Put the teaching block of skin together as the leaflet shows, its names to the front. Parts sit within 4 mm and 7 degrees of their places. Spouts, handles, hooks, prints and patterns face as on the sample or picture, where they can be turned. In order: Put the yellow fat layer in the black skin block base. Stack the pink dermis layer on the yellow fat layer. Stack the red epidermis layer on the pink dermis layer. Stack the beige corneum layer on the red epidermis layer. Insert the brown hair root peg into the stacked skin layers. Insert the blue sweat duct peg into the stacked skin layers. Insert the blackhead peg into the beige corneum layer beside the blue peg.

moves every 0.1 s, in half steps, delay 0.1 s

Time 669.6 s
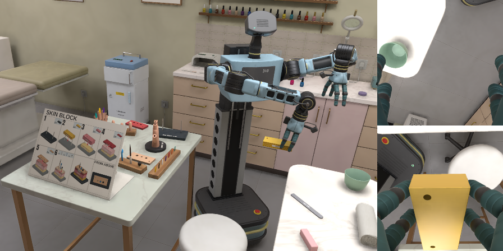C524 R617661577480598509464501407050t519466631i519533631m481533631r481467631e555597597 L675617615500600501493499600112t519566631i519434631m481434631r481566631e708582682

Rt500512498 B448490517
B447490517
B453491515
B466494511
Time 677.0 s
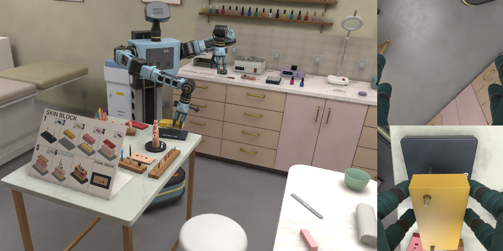C524 R492681662478598504484500401050t519466631i519533631m481533631r481466631e434609686 L546616730500600500473500596112t519566631i519434631m481434631r481566631e565582801

R496548502
R496534502
R496518502
hold
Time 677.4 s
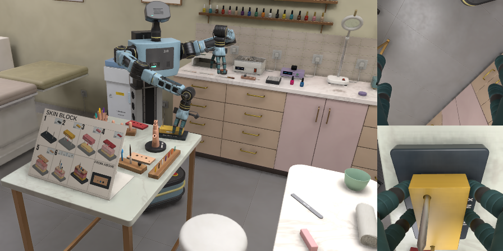C524 R492688662478598504484500401050t519466631i519533631m481533631r481466631e435613687 L546616730500600500473500596112t519566631i519434631m481434631r481566631e565582801

hold
hold
hold
R497502501t500507499i500489498m500488498r500512498
Rt500501500i500500501m500501500r500501500
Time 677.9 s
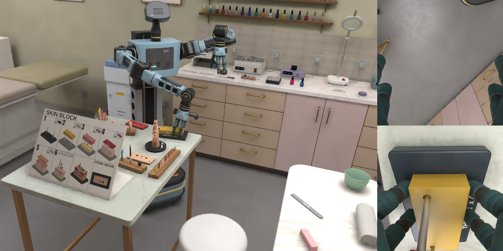C524 R492689662478598503484500401051t519466631i519533631m481533631r481466631e435613687 L546616730500600500473500596112t519566631i519434631m481434631r481566631e565582801

Rt500498500i500502500m500502500r500498500
Rt500496500i500504500m500504500r500496500
Rt500491500i500509500m500509500r500491500
Rt500490500i500510500m500509500r500491500
Rt500490500i500510500m500506500r500495500
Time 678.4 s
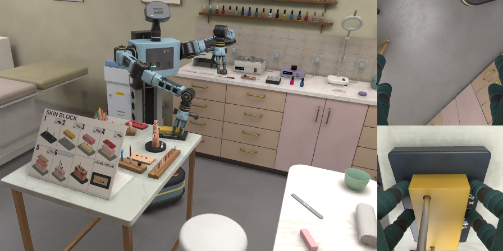C524 R492689662478598503484500401061t519461631i519538631m481539631r481460631e435614687 L546616730500600500473500596112t519566631i519434631m481434631r481566631e565582801

Rt500493500i500509500
hold
Rt500502500i500506499
Rt500504500i500504499
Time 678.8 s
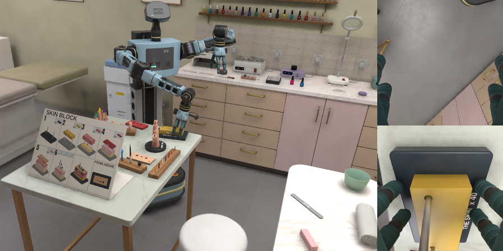C524 R492689662478598503484500401076t519452631i519544631m481543631r481457631e435614687 L546616730500600500473500596112t519566631i519434631m481434631r481566631e565582801

Rt500504500
Ri500499500
Rt500502500i500496501
R497494501i500495501
R497478501i500497501m500498500r500501500
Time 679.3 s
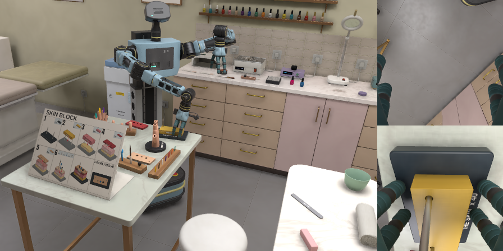C524 R492690662478597503484500401075t519456631i519547631m481543631r481457631e435614687 L546616730500600500473500596112t519566631i519434631m481434631r481566631e565582801

R494456501t500505500i500492500m500493500r500507500
R485428502501498498500t500501500i500498500m500501500r500500499
R468406502501494498500m500502500r500499500
R438402502501488498500e420434462
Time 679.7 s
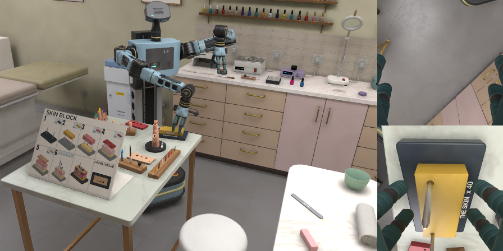C524 R491682662478598503484500401067t519458631i519542631m481540631r481459631e433611686 L546616730500600500473500596112t519566631i519434631m481434631r481566631e565582801

R407410501499482497500t500499500
R381428502500476496500
R367446502500474496500
R360462502502472497500
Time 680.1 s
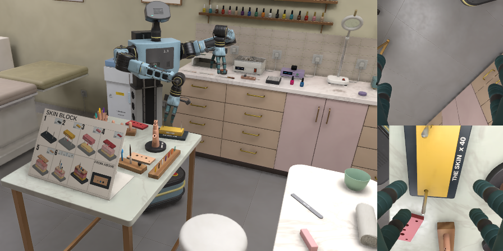C524 R477668662481598500494499400069t519457631i519543631m481543631r481457631e417600679 L546616730500600500473500596112t519566631i519434631m481434631r481566631e565582801

R358474501502470497500e354480497
R356482500502468497500e355486509
R356488500502468497500
R355492499502470497500
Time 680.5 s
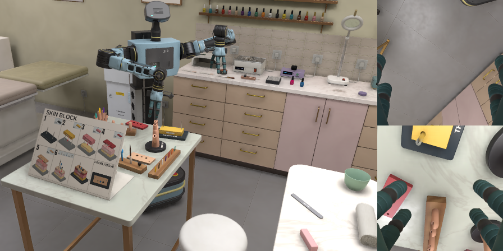C524 R454664661484599497511499401069t519457631i519543631m481543631r481457631e392596677 L546616730500600500473500596112t519566631i519434631m481434631r481566631e565582801

R355496499504470498500
R355498495504468498500
R356500493504468498500
R356502489502468497500
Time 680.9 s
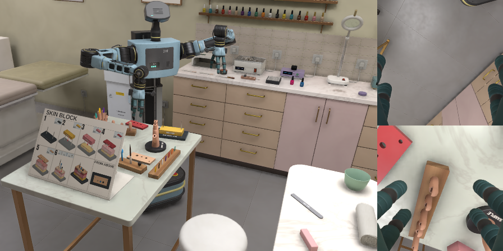C524 R431663661487599496529500404069t519457631i519543631m481543631r481457631e368598684 L546616730500600500473500596112t519566631i519434631m481434631r481566631e565582801

R357504484502468497500
R358506475502466497500
R360508468504466498500
R362512457504466498500
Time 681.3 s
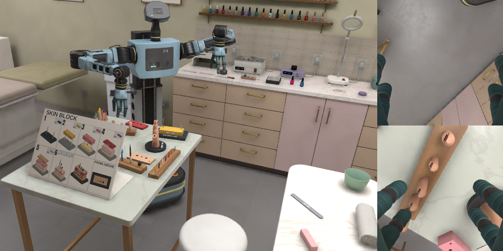C524 R408664658491600495546500411069t519457631i519543631m481543631r481457631e349603698 L546616730500600500473500596112t519566631i519434631m481434631r481566631e565582801

R367514448504466498500
R372518437504466498500
R377522429502468497500
R381526422502468497500
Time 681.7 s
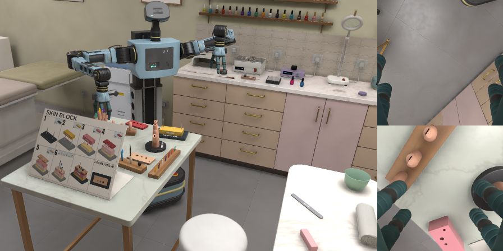C524 R387666649495600496562500421069t519457631i519543631m481543631r481457631e341607709 L546616730500600500473500596112t519566631i519434631m481434631r481566631e565582801

R386530418502466497500
R391536414504464498500
R396540410503464499500
R403544414503466499500
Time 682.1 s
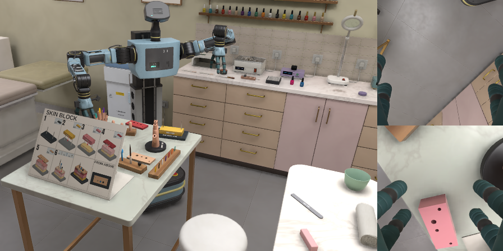C524 R369672635498600499576500435069t519457631i519543631m481543631r481457631e341607708 L546616729500600500473500596112t519566631i519434631m481434631r481566631e565582801

R411546419501468498500e554490435 Le499500497
R430538435501472498500
R446526450499478502500
R467514470
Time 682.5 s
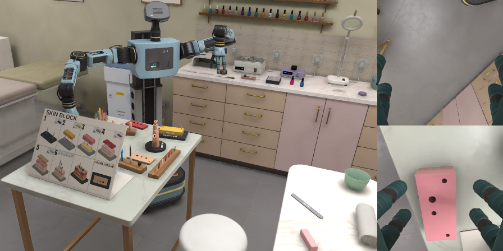C524 R355679622501600501587500450069t519457631i519543631m481543631r481457631e351605696 L546616729500600500473500596112t519566631i519434631m481434631r481566631e565582801

hold
hold
hold
hold
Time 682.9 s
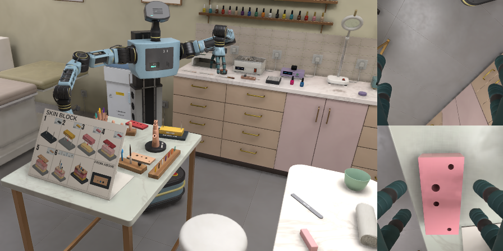C524 R353681620499600500588501452069t519457631i519543631m481543631r481457631e353606694 L546616729500600500473500596112t519566631i519434631m481434631r481566631e565582801

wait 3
R502496504
R504496505
hold
R502498504
hold
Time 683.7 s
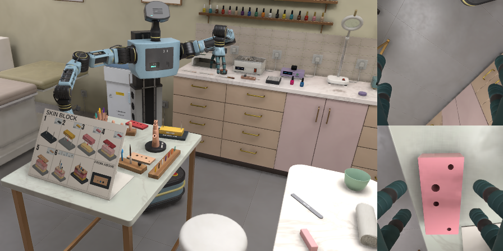C524 R353680620499600500588501452069t519457631i519543631m481543631r481457631e352606694 L546616729500600500473500596112t519566631i519434631m481434631r481566631e565582801

hold
R501512503
R501526503501500498500
R501544503
R502552501499500497500
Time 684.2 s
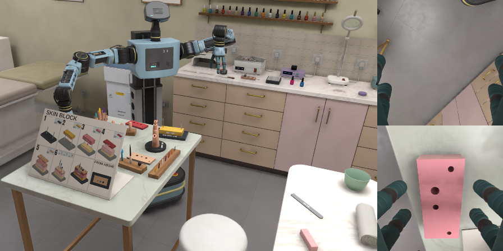C524 R353684620500600501588500452069t519457631i519543631m481543631r481457631e354606693 L546616729500600500473500596112t519566631i519434631m481434631r481566631e565582801

R502546501
R499534502
R501518503
hold
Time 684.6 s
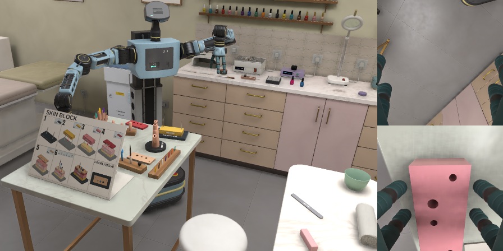C524 R353691620501600500588500452069t519457631i519543631m481543631r481457631e356609692 L546616729500600500473500596112t519566631i519434631m481434631r481566631e565582801

hold
hold
Rt500506500i500494500m500494500r500506500
Rt500503500i500496500m500496500r500504500
Rt500512499i500482498m500482498r500518498
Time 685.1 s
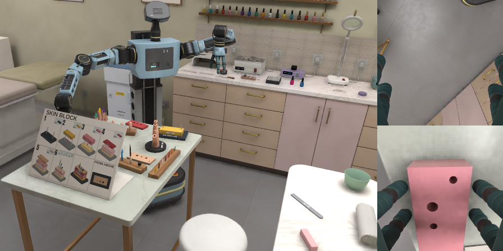C524 R353691620501600500588500452065t519460631i519541631m481541631r481459631e356609692 L546616729500600500473500596112t519566631i519434631m481434631r481566631e565582801

Rt500505500i500495500m500495500r500505500
Rt500505500i500495500m500495500r500505500
Rt500506500i500490499m500490499r500511499
Rt500515497i500476494m500476494r500524494
Rt500523494i500464488m500464488r500535488
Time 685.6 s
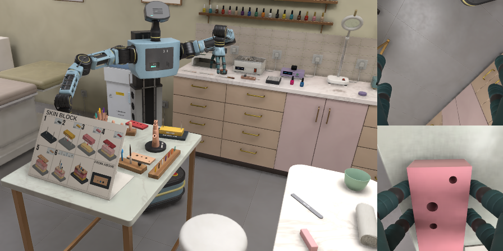C524 R353691620501600500588500452051t519466631i519533631m481534631r481467631e356609692 L546616729500600500473500596112t519566631i519434631m481434631r481566631e565582801

Rt500521494i500466489m500466489r500534489
Rt500519496i500470491m500470491r500530491
Rt500516496i500473492m500472492r500527492
Rt500515497i500474493m500474493r500525493
Rt500514497i500476494m500476494r500524494
Rr500523494
R501494503500498500500i500477494m500477494
R503480507500494500500t500514498
R509462512500490500500
R522440533500478500500
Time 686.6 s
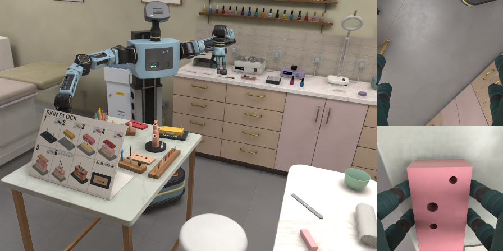C524 R353691620501600500588499453050t519467631i519533631m481533631r481467631e355609692 L546616729500600500473500596112t519566631i519434631m481434631r481566631e565582801

R539426555500468500500
R557420575500458500500
R567416586500454500500
R574420593500450500500
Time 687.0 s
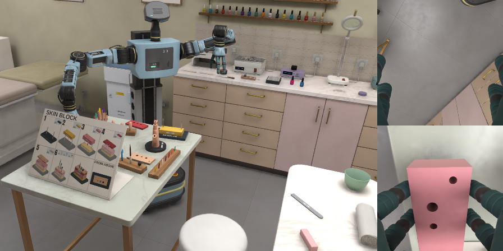C524 R360680628501600501595500470050t519467631i519533631m481533631r481467631e344607703 L545616729500600500473500596112t519566631i519434631m481434631r481566631e565582801

R580424594500450500500
R585428595500450500500
R589432592500450500500
R593436588501450498500
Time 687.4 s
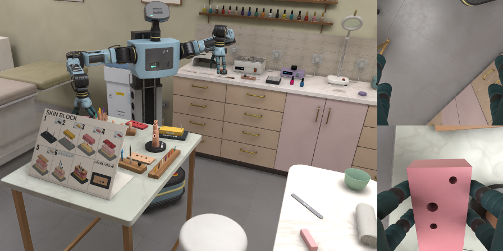C524 R371669641500600500600500494050t519467631i519533631m481533631r481467631e339608711 L546616729500600500473500596112t519566631i519434631m481434631r481566631e565582801

R598440584501450498500e497504508
R604444576503450499500e507500488
R610448566503450499500
R619456555503450499500
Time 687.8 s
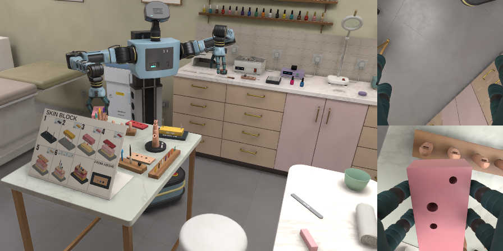C524 R386660654500600500598500522050t519467631i519533631m481533631r481467631e338609714 L546616729500600500473500596112t519566631i519434631m481434631r481566631e565582801

R625464545501450498500
R633472533501450498500
R637480521501450498500
R643490513501450498500
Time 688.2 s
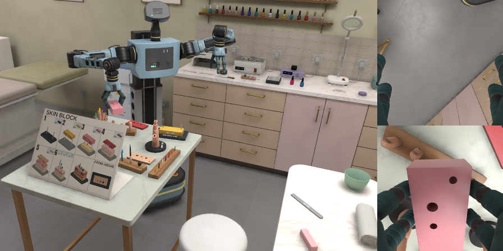C524 R406654661500600500588500548050t519467631i519533631m481533631r481467631e343605705 L546616729500600500473500596112t519566631i519434631m481434631r481566631e565582801

R646498508501450498500
R645508505501450498500e610460418
R645514505499450497500
R642520506499450497500
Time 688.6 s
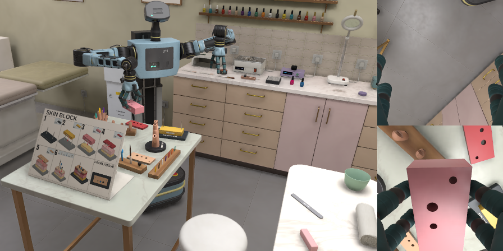C524 R429653662499600501571500570050t519467631i519533631m481533631r481467631e358598690 L546616729500600500473500596112t519566631i519434631m481434631r481566631e565582801

R641522507499450497500
R640526509499450497500
R637530510499450497500e633498464
R633534509499452497500e631502475
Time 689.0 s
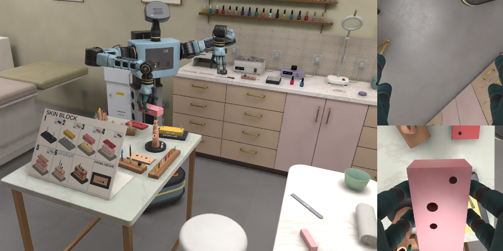C524 R452657663499600501549500587050t519467631i519533631m481533631r481467631e378595680 L546616729500600500473500596112t519566631i519434631m481434631r481566631e565582801

R623534510499456497500
R600532510499464497500
R571526511499474497500
R540518508499484497500
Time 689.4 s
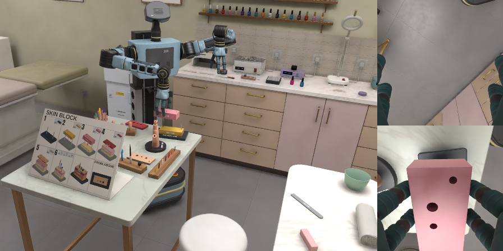C524 R472663663499600501526499597050t519467631i519533631m481533631r481467631e398596677 L546616729500600500473500596112t519566631i519434631m481434631r481566631e565582801

R520508505
hold
hold
hold
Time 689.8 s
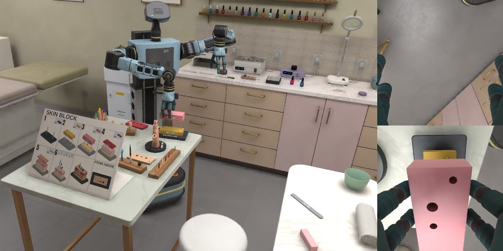C524 R477665664499600501519499598050t519467631i519533631m481533631r481467631e403597677 L546616730500600500473500596112t519566631i519434631m481434631r481566631e565582801

hold
hold
R494496501
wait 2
R497498501
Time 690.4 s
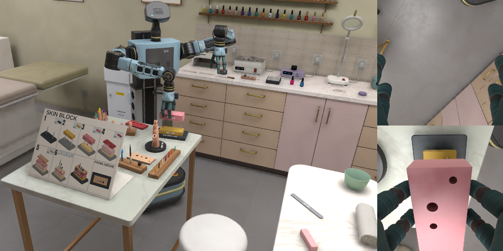C524 R477665664499600501519499598050t519467631i519533631m481533631r481467631e402598677 L546616730500600500473500596112t519566631i519434631m481434631r481566631e565582801

hold
hold
R499498502
R499502502499500497500
R498506503
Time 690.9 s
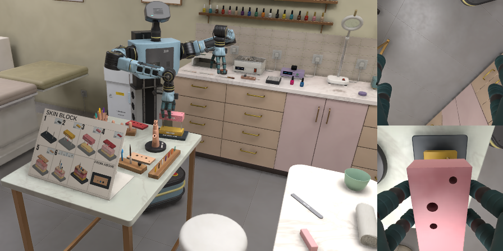C524 R477665664499600501519499598050t519467631i519533631m481533631r481467631e402598677 L546616730500600500473500596112t519566631i519434631m481434631r481566631e565582801

R498508503
R498508503499502497500
R499508502
R497508501
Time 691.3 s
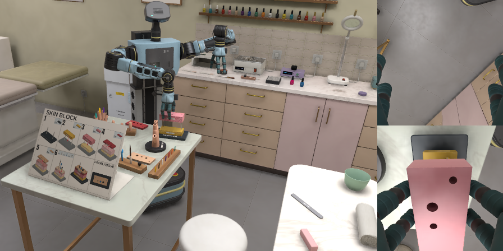C524 R477667664500600501519499598050t519467631i519533631m481533631r481467631e402598677 L546616730500600500473500596112t519566631i519434631m481434631r481566631e565582801

R497508501
R497510501
R499510502
R499508502
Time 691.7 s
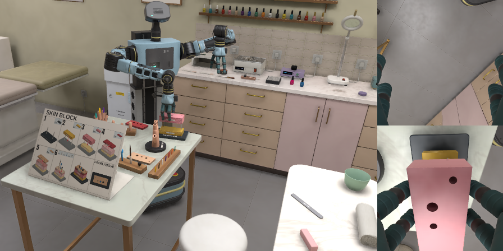C524 R477669664501600500520499598050t519467631i519533631m481533631r481467631e402599677 L546616730500600500473500596112t519566631i519434631m481434631r481566631e565582801

hold
hold
hold
R498514503
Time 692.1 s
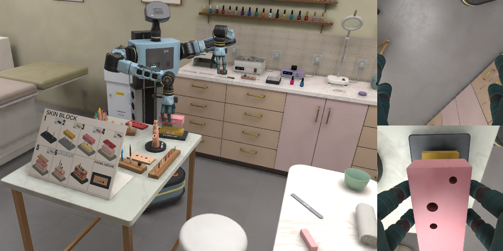C524 R477671664501600500520499598050t519467631i519533631m481533631r481467631e402600677 L546616730500600500473500596112t519566631i519434631m481434631r481566631e565582801

R498532503
R498548503499498497500
R496552502
R496544502e507516500
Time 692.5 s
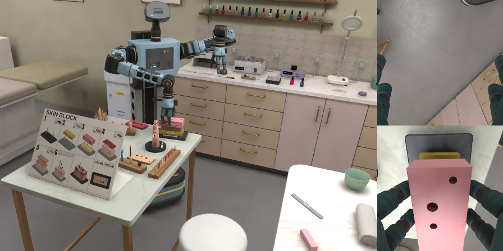C524 R477676664501600500519499598050t519467631i519533631m481533631r481467631e403602676 L546616730500600500473500596112t519566631i519434631m481434631r481566631e565582801

R496532502
hold
R499504502
hold
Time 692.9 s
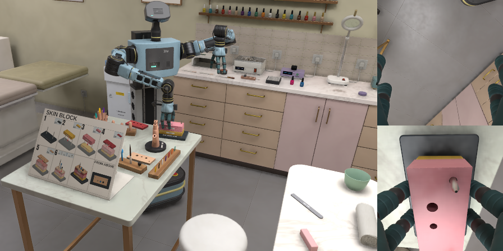C524 R477681664502600500519499598050t519467631i519533631m481533631r481467631e403604676 L546616730500600500473500596112t519566631i519434631m481434631r481566631e565582801

hold
R499502502500500500500t500510499i500483497m500482497r500517497
Rt500503499i500494499m500494499r500506499
Rt500499500i500501500m500501500r500499500
Rt500497500i500503500m500503500r500497500
R497500501t500495500i500505500m500505500r500495500
Rt500491500i500509500m500509500r500491500
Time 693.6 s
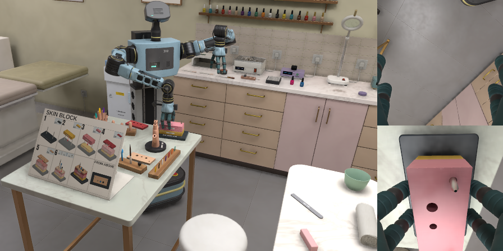C524 R477682664501600500519500598054t519465631i519535631m481535631r481465631e404604676 L546616730500600500473500596112t519566631i519434631m481434631r481566631e565582801

Rt500493500m500507500
Rt500496500i500505500r500495500
hold
hold
